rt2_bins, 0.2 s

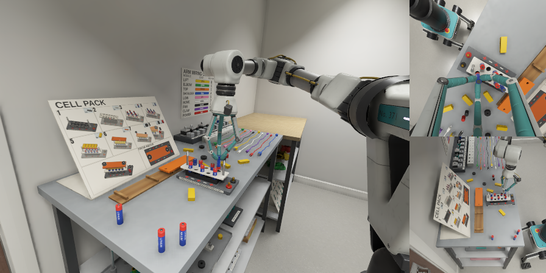R 436 -168 97, 2 -1 -100, 99 -12 2, 8, tips 0 -8 199, 10 6 199, -10 6 199. Base. Camera 278 393 325, 35 -90 -27, -93 -37 5

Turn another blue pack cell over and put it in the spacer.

0 128 128 128 126 124 130 255 128 128 128 128 128 128 128 128 128 128 128 128
